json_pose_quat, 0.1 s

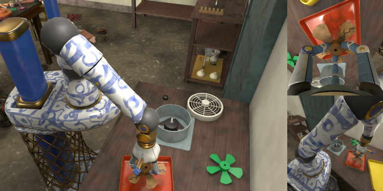R 368 -289 117, 1 0 -100, -73 68 0, 34, tips 0 -23 147, 22 13 146, -22 13 146. Base. Camera 404 -755 879, -8 74 -66, 99 10 0
{"arm": {"position": [0.368, -0.289, 0.117], "rotation": [0.002, -0.397, 0.918, -0.001], "gripper": 0.034, "thumb": [0.000, -0.023, 0.147], "index": [0.022, 0.013, 0.146], "middle": [-0.022, 0.013, 0.146]}, "base": [0.000, 0.000, 0.000]}

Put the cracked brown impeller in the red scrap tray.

{"arm": {"position": [0.368, -0.289, 0.089], "rotation": [0.001, -0.399, 0.917, -0.005], "gripper": 0.019, "thumb": [0.000, -0.010, 0.141], "index": [0.007, 0.003, 0.139], "middle": [-0.006, 0.003, 0.138]}}
